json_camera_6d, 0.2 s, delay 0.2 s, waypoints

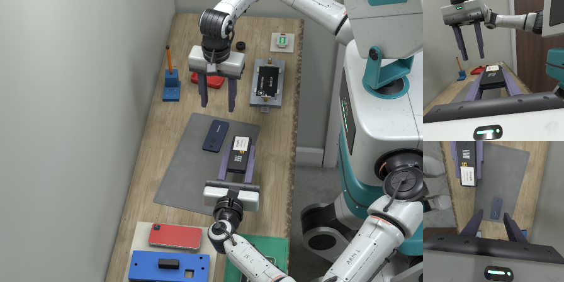R 17 -96 1775, 3 66 75, -96 -18 20, 60. L 73 25 1731, 18 -74 65, 98 11 -14, 47. Base. Camera 1428, -4 -66 -75
{"right": {"position": [0.017, -0.096, 1.775], "rotation": [-0.272, 0.727, -0.630, -0.962, -0.185, 0.202], "gripper": 0.060}, "left": {"position": [0.073, 0.025, 1.731], "rotation": [-0.036, -0.662, -0.748, 0.984, 0.108, -0.143], "gripper": 0.047}, "base": [0.000, 0.000, 0.000]}

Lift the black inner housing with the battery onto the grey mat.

{"right": {"position": [0.048, -0.030, 1.711], "rotation": [-0.278, 0.730, -0.624, -0.960, -0.187, 0.209], "gripper": 0.060}, "left": {"position": [0.073, 0.025, 1.731], "rotation": [-0.036, -0.659, -0.751, 0.985, 0.103, -0.138], "gripper": 0.037}, "base": [-0.001, 0.000, 0.000]}
